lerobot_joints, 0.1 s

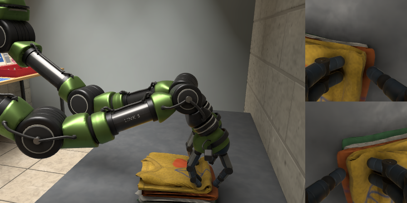R joints -14 50 58 -12 -70 -160, 783 -57 889, 0 3 -100, -100 8 0, 28, tips 0 -22 146, 12 23 147, -12 23 147. L joints -14 50 59 -12 -71 -160, 783 63 889, 0 -3 -100, 100 9 0, 29, tips 0 22 145, 12 -23 147, -12 -24 146. Torso joints 509. Base. Camera 705 -675 1268, -11 96 -26, 99 12 1
{"right_j1.pos": -14.5, "right_j2.pos": 50.5, "right_j3.pos": 58.1, "right_j4.pos": -11.5, "right_j5.pos": -70.2, "right_j6.pos": -159.9, "right_grip.pos": 22, "right_thumb_x.pos": 0.0, "right_thumb_y.pos": -22.5, "right_thumb_z.pos": 145.6, "right_index_x.pos": 11.5, "right_index_y.pos": 22.7, "right_index_z.pos": 146.6, "right_middle_x.pos": -11.5, "right_middle_y.pos": 23.3, "right_middle_z.pos": 146.7, "left_j1.pos": -14.1, "left_j2.pos": 50.0, "left_j3.pos": 59.1, "left_j4.pos": -11.8, "left_j5.pos": -70.6, "left_j6.pos": -159.9, "left_grip.pos": 23, "left_thumb_x.pos": 0.0, "left_thumb_y.pos": 22.5, "left_thumb_z.pos": 145.5, "left_index_x.pos": 11.5, "left_index_y.pos": -23.3, "left_index_z.pos": 146.7, "left_middle_x.pos": -11.5, "left_middle_y.pos": -24.1, "left_middle_z.pos": 146.3, "t1.pos": 509.2, "forward.pos": 0.0, "left.pos": 0.0, "turn_left.pos": 0.0}

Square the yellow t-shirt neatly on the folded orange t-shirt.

{"right_j1.pos": -14.4, "right_j2.pos": 50.9, "right_j3.pos": 57.1, "right_j4.pos": -11.6, "right_j5.pos": -69.2, "right_j6.pos": -159.8, "right_grip.pos": 31, "right_thumb_x.pos": 0.0, "right_thumb_y.pos": -26.4, "right_thumb_z.pos": 145.6, "right_index_x.pos": 11.5, "right_index_y.pos": 31.1, "right_index_z.pos": 146.6, "right_middle_x.pos": -11.5, "right_middle_y.pos": 30.7, "right_middle_z.pos": 146.7, "left_j1.pos": -13.9, "left_j2.pos": 50.8, "left_j3.pos": 57.7, "left_j4.pos": -11.8, "left_j5.pos": -69.9, "left_j6.pos": -159.9, "left_grip.pos": 32, "left_thumb_x.pos": 0.0, "left_thumb_y.pos": 26.7, "left_thumb_z.pos": 145.4, "left_index_x.pos": 11.5, "left_index_y.pos": -31.2, "left_index_z.pos": 146.6, "left_middle_x.pos": -11.5, "left_middle_y.pos": -31.0, "left_middle_z.pos": 146.3, "t1.pos": 509.1, "forward.pos": 0.0, "left.pos": 0.0, "turn_left.pos": 0.0}
